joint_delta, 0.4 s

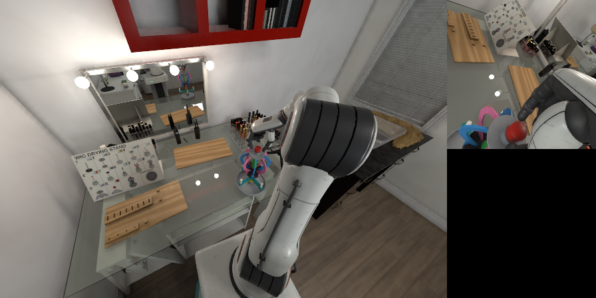R joints 44 10 103 14 86 -132, 487 -234 342, 1 -1 -100, 66 75 0, 26, tips 21 34 177, 22 99 178, 9 62 105, -14 57 94, -30 56 85. Torso joints 557. Base. Camera 18 127 872, 68 -25 -69, -34 -94 0

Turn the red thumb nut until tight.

R503495505502496509489t501507500i500491500m500500501r499500500l500500500 B500500500
